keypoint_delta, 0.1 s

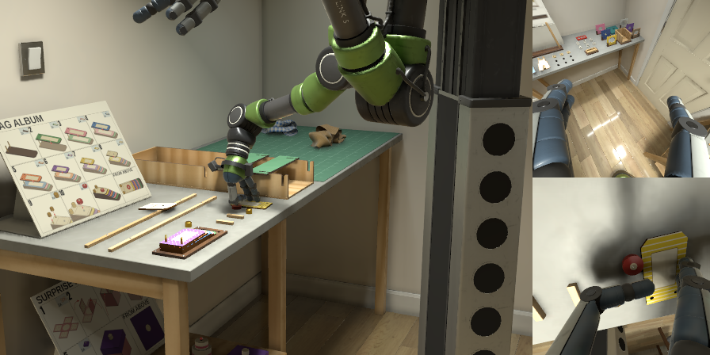R -73 544 1868, 6 99 12, 44 -14 89, 40, tips 0 27 116, 12 84 143, -12 83 143. L -141 24 1008, -73 57 -38, -47 -1 88, 126, tips 0 75 145, 12 -74 147, -12 -74 147. Base. Camera 547, 0 24 97, 100 0 0

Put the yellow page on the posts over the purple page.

R501496500501499503495503492t500500500i500494502m500493502 L500500500 B500500500
